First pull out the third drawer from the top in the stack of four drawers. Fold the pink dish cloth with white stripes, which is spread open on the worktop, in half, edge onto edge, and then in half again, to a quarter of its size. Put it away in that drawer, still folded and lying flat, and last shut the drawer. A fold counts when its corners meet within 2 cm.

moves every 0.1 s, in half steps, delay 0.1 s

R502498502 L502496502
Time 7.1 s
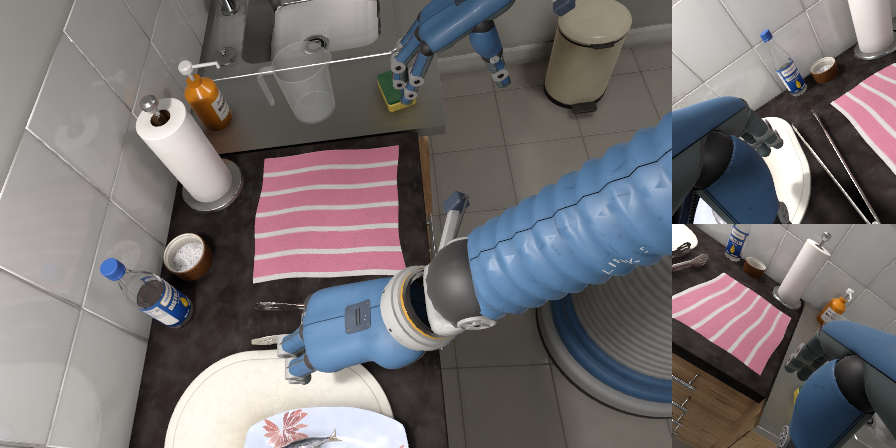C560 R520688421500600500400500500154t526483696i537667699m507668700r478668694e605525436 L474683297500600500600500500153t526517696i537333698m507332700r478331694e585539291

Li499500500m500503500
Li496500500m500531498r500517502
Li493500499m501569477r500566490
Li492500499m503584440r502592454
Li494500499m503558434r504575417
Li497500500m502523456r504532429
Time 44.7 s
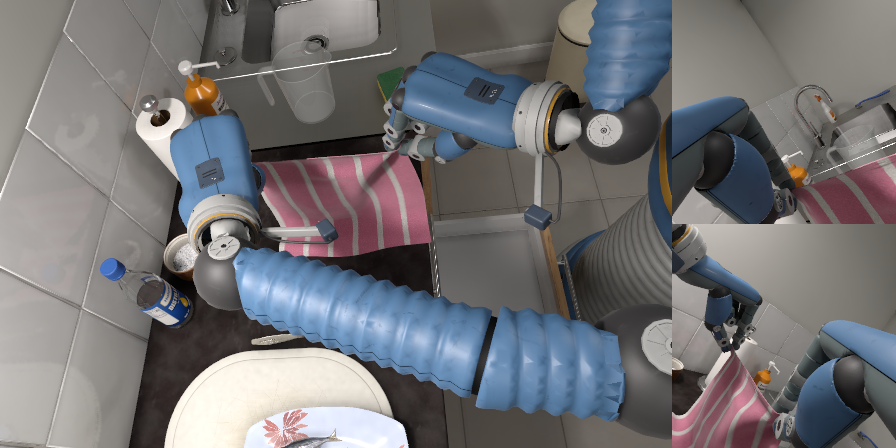C560 R493659370452582531433442546000t522557696i532577699m511572602r482569590e577552411 L429660371479582553526557422000t524444697i531421699m511428602r482431590e547620273

R505566576 L506562570500498502500
R505566576 L506562572501498504500
R504564574 L506560570501496504500
R505556564 L507552562501496504500
R505544550 L507540548501496504500
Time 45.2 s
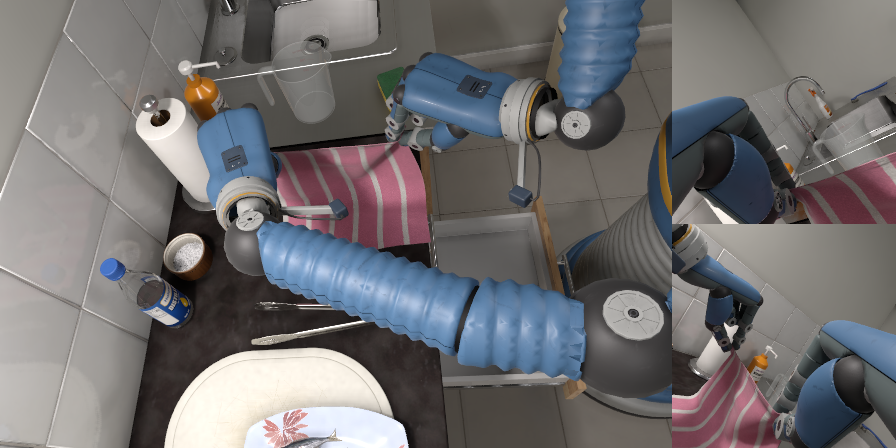C560 R493674386452582531433442546000t522557696i532577699m511572602r482569590e572556416 L429675387478582553526557422000t524443697i531421699m511428602r482431590e545628281

R506524531 L506520527
R506510515 L506506511
hold
hold
hold
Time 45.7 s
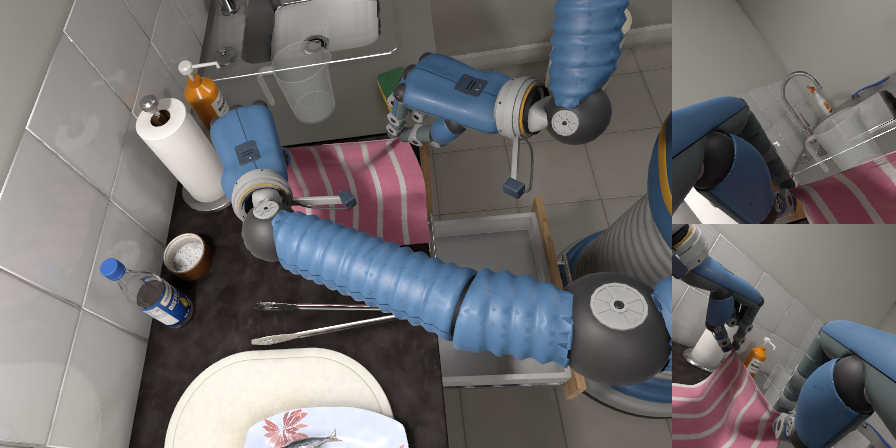C560 R493679391452582532433442547000t522557696i532577699m511572602r482569590e570558417 L429679392476581553526558423000t524443697i531421699m511428602r482431590e545630282

R505498503500498500500
hold
hold
L504494499
hold
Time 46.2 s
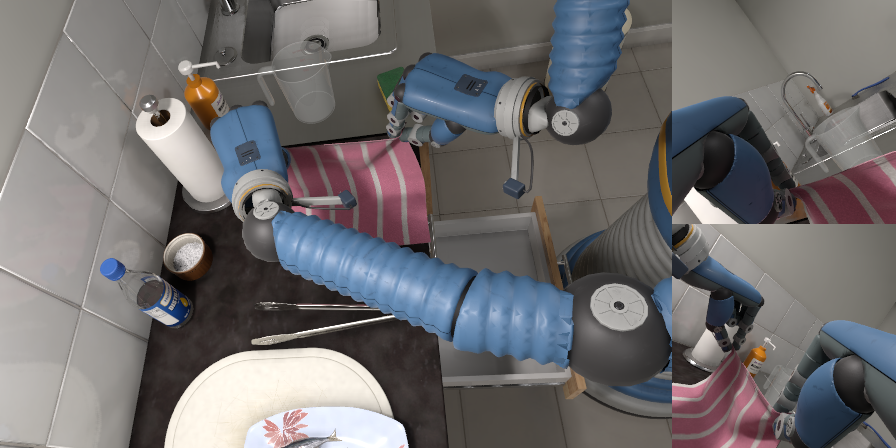C560 R493679391452582532433442546000t522557696i532577699m511572602r482569590e570558417 L429679392476581553526558423000t524443697i531421699m511428602r482431590e545631282

hold
hold
hold
hold
hold
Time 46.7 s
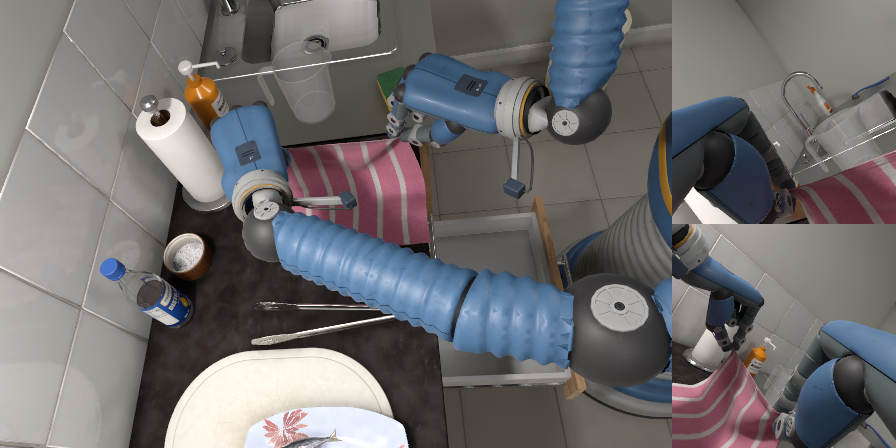C560 R493679391452582532433442546000t522557696i532577699m511572602r482569590e570558417 L429679392476581553526558423000t522443697i531422699m511428602r482431590e545631282

hold
hold
Lt508471490
hold
hold
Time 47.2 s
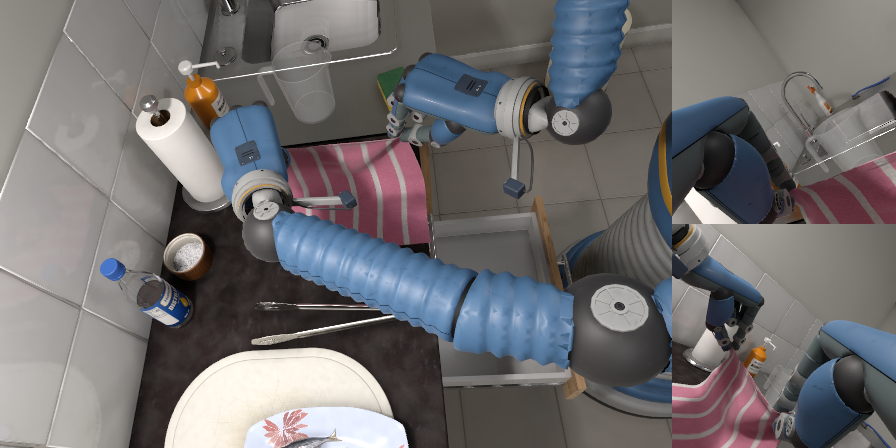C560 R493679391452582532433442546000t522557696i532577699m511572602r482569590e570558417 L429679392476581553526558423000t521442696i532422699m511428602r482431590e545631282

hold
hold
hold
hold
R508514483498500498500 L507510479498502498500
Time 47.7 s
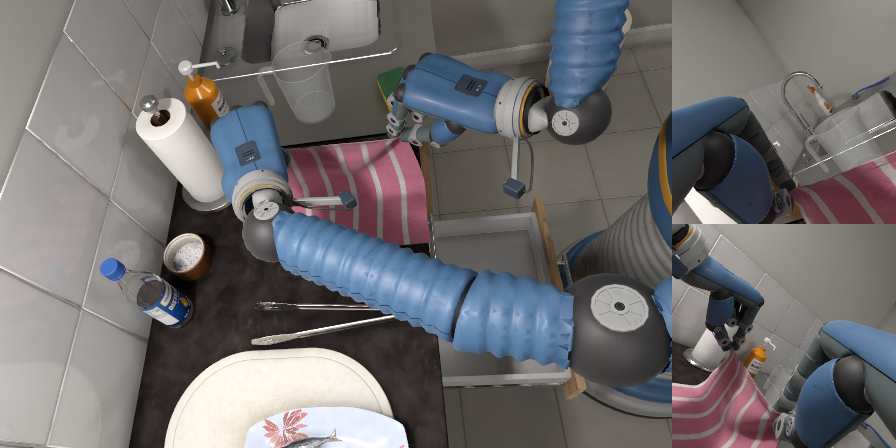C560 R493679391452582532433442546000t522557696i532577699m511572602r482569590e570558417 L429679392476581553526558423000t521442696i532422699m511428602r482431590e545631282

R509530462497498494500 L510526456495502497500
R510544444495498493500 L511540436493504495500
R510548440495498493500 L512544430493504493500
R512552442495496493500e466560476 L515548431493504493500
R511552446495496495500e453574497 L515550435491502493500
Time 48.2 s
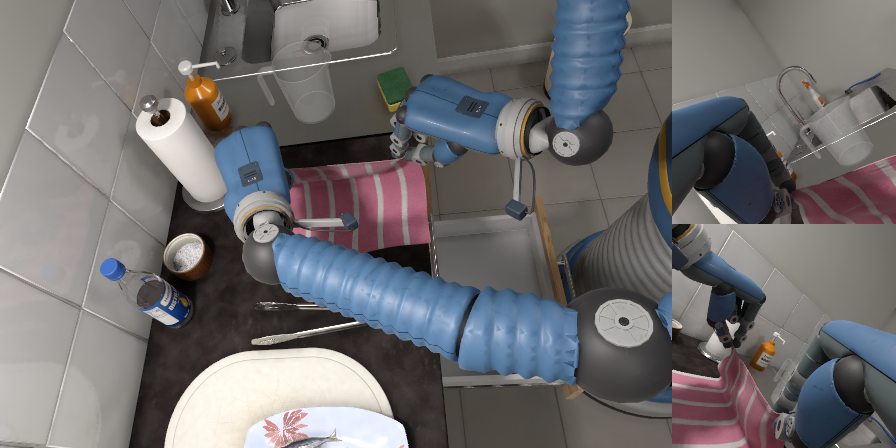C560 R494687381455584530430446547000t522557696i532577699m511572602r482569590e567565411 L431687381479584551526555420000t521442696i532422699m511428602r482431590e546633277

R509554450495494495500e455576498 L516550439491502495500
R507554452495494495500 L512550442491500495500
R506546457495494495500 L511544446492500497500
R507538463493496495500 L511536452492500497500
R505532467493496495500e474550504 L510530458492500497500
